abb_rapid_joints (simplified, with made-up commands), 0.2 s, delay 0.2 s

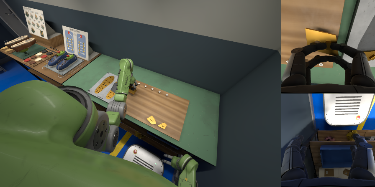R joints -5 -39 -3 126 149 101 63, 189 -188 686, 0 0 -100, 0 100 0, 126, tips 18 -74 147, 18 74 147, -18 74 147, -18 -74 147. L joints 20 6 47 60 127 143 17, 534 350 876, 5 -4 -100, -3 100 -4, 6, tips 19 11 130, 18 -11 131, -18 -5 129, -18 5 129. Torso joints 698. Base. Head 27 54. Camera 97 34 1535, 52 26 -81, 46 -89 0
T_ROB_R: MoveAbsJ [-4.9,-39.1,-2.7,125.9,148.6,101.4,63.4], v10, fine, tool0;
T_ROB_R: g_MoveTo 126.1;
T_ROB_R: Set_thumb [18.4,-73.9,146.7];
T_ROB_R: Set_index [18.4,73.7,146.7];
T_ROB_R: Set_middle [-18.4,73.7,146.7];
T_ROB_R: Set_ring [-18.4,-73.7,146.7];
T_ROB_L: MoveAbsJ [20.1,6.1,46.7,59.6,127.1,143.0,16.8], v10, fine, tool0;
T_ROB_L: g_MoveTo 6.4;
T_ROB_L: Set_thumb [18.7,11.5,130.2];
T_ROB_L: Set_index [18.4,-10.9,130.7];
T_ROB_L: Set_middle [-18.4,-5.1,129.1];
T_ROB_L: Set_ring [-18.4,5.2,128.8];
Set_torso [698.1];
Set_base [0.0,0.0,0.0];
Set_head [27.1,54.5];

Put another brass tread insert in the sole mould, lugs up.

T_ROB_R: Set_index [18.4,73.6,146.7];
T_ROB_R: Set_middle [-18.4,73.6,146.7];
T_ROB_R: Set_ring [-18.4,-73.6,146.7];
T_ROB_L: MoveAbsJ [33.4,12.1,44.9,53.0,130.1,140.1,3.0], v300, fine, tool0;
T_ROB_L: g_MoveTo 0.0;
T_ROB_L: Set_thumb [18.6,-2.0,121.2];
T_ROB_L: Set_index [18.4,9.9,116.4];
T_ROB_L: Set_middle [-18.4,14.0,115.1];
T_ROB_L: Set_ring [-18.4,-13.6,115.8];
Set_base [0.1,-0.1,0.0];
